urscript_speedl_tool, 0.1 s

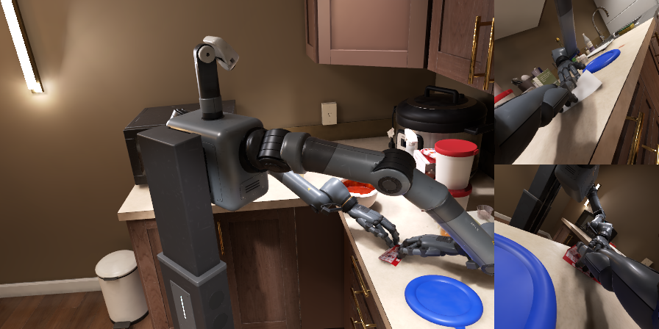R 437 772 955, -31 93 20, -68 -36 64, 0, tips 58 103 74, 29 103 124, 6 107 125, -18 103 121. L 347 772 1082, 23 94 -26, -74 34 58, 0, tips 58 -103 74, 29 -105 124, 6 -109 124, -18 -105 121. Camera 1675, -4 38 92, 100 10 0

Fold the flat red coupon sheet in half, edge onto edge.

speedl(in_tool([0.000, 0.000, 0.000, 0.00, 0.00, 0.00]), a=5) # right
rq_move(255) # right
set_thumb([0.000, 0.000, 0.000]) # right
set_index([0.000, 0.000, 0.000]) # right
set_middle([0.000, 0.000, 0.000]) # right
set_ring([0.000, 0.000, 0.000]) # right
speedl(in_tool([0.003, -0.016, -0.046, 0.00, 0.00, 0.00]), a=5) # left
rq_move(255) # left
set_thumb([0.000, 0.000, 0.000]) # left
set_index([0.000, 0.000, 0.000]) # left
set_middle([0.000, 0.000, 0.000]) # left
set_ring([0.000, 0.000, 0.000]) # left
